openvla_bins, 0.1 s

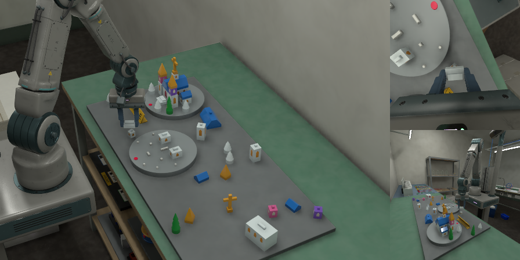R -216 -25 1929, 0 79 61, -100 0 0, 37. Base. Camera 2052, 0 -79 -61

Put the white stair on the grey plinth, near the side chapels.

131 131 123 128 139 137 62 128 128 128
